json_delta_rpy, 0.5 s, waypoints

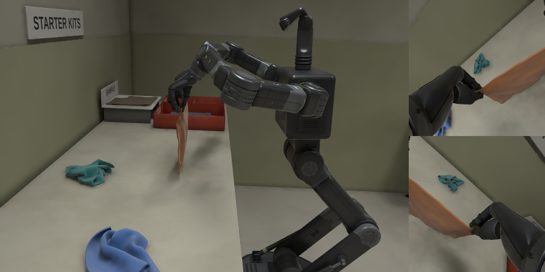R 483 -115 293, 0 0 -100, 100 6 0, 0, tips 14 39 126, 26 50 126, 4 55 127, -13 47 122, -28 49 109. L 484 111 293, 0 0 -100, -100 7 0, 0, tips 15 -38 126, 22 -50 126, 4 -52 127, -12 -47 121, -28 -49 109. Base. Camera 375 1477 602, 1 -96 -29, -100 -2 4

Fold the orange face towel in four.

{"right": {"position": {"x": 32.5, "y": -2.7, "z": -51.3}, "rotation": {"roll": -0.3, "pitch": 0.9, "yaw": 0.0}, "thumb": {"thumb_x": 3.7, "thumb_y": 27.7, "thumb_z": -10.9}, "index": {"index_x": -5.8, "index_y": -12.9, "index_z": -5.2}, "middle": {"middle_x": 0.5, "middle_y": -9.6, "middle_z": -4.3}, "ring": {"ring_x": 0.0, "ring_y": 0.8, "ring_z": -0.1}, "little": {"little_x": 0.1, "little_y": 0.0, "little_z": 0.0}}, "left": {"position": {"x": 32.1, "y": 2.4, "z": -52.4}, "rotation": {"roll": 0.3, "pitch": 0.6, "yaw": 0.0}, "thumb": {"thumb_x": 2.0, "thumb_y": -27.5, "thumb_z": -10.8}, "index": {"index_x": -2.4, "index_y": 14.6, "index_z": -5.9}, "middle": {"middle_x": 0.5, "middle_y": 8.8, "middle_z": -4.3}, "ring": {"ring_x": 0.0, "ring_y": 0.1, "ring_z": 0.0}, "little": {"little_x": -0.1, "little_y": 0.1, "little_z": 0.0}}, "base": {"forward": 0.0, "left": 0.2, "turn_left": 0.0}}
